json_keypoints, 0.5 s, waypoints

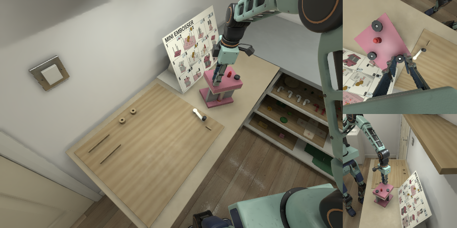R 592 32 174, 0 0 -100, -98 19 0, 25. Base. Camera 68 356 743, 54 -14 -83, -18 -98 4
{"arm": {"points": [591.4, 31.4, 293.8, 613.9, 27.2, 173.9, 569.9, 35.8, 173.7]}, "base": [0.0, 0.0, 0.000]}

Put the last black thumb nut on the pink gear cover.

{"arm": {"points": [590.1, 30.4, 294.7, 610.1, 7.7, 174.8, 571.8, 53.7, 174.6]}}
